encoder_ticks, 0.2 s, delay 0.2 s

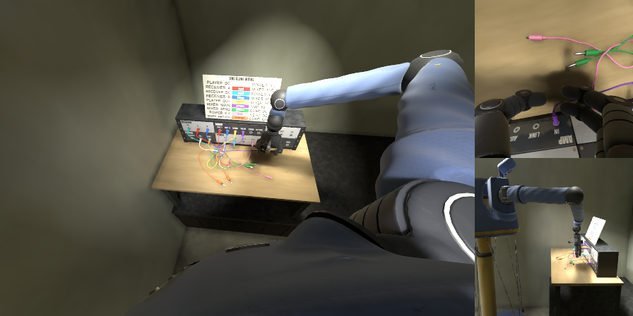R joints 89 60 -114 114 -67 -14 93, 637 -390 109, 7 -5 -100, 65 76 1, 21, tips 0 -23 159, 15 21 160, -15 21 160. Torso joints 904. Head -19 53. Camera 123 -15 853, 57 -20 -80, -32 -95 1
3065,2725,750,3343,1288,1884,3102,21,0,-23,159,15,21,160,-15,21,160,904,1833,2651

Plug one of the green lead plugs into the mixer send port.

3043,2675,781,3348,1249,1906,3602,21,0,-22,159,15,21,160,-15,22,160,903,1834,2650
